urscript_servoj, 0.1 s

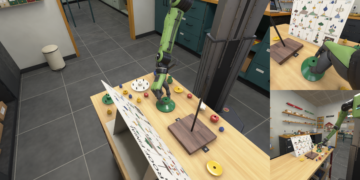R joints -27 35 57 11 89, 254 -479 812, 39 32 -86, 63 -78 0, 22, tips 15 20 124, 16 70 125, 6 44 64, -10 42 57. Torso joints 923. Camera 806 -619 1403, -74 -2 -67, 5 100 -8
servoj([-0.4665, 0.6106, 0.9901, 0.1979, 1.5534])
rq_move(198)
set_thumb([0.015, 0.020, 0.124])
set_index([0.016, 0.070, 0.125])
set_middle([0.006, 0.044, 0.064])
set_ring([-0.010, 0.042, 0.057])
set_torso([0.923])

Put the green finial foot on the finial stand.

servoj([-0.4888, 0.6257, 1.0259, 0.1851, 1.5659])
rq_move(237)
set_thumb([0.017, 0.043, 0.119])
set_index([0.018, 0.048, 0.119])
set_middle([0.006, 0.044, 0.063])
